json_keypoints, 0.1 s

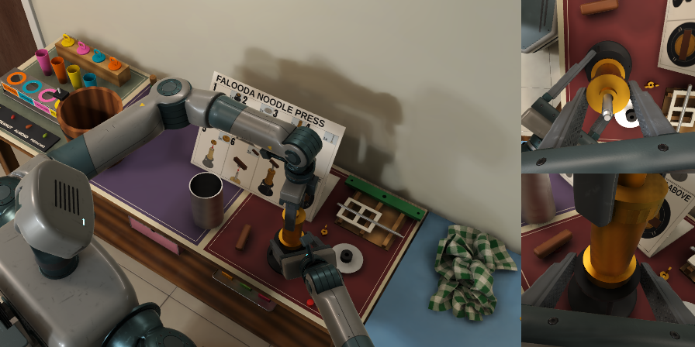R 588 -110 864, 41 71 -58, 86 -51 0, 90. L 590 -108 979, 0 0 -100, 92 40 0, 58. Base. Camera -99 -612 2198, 46 42 -78, 69 -72 2
{"right": {"points": [539.0, -194.3, 933.0, 541.1, -81.9, 864.1, 635.6, -137.3, 863.7]}, "left": {"points": [589.7, -107.2, 1098.7, 625.6, -92.3, 978.7, 554.1, -123.2, 978.7]}, "base": [0.0, 0.0, 0.000]}

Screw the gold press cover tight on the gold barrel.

{"right": {"points": [540.0, -194.0, 933.1, 545.7, -84.0, 864.2, 632.2, -133.8, 864.2]}, "left": {"points": [589.1, -107.5, 1098.9, 630.4, -90.0, 978.9, 547.8, -125.8, 979.0]}, "base": [0.0, -0.1, 0.000]}
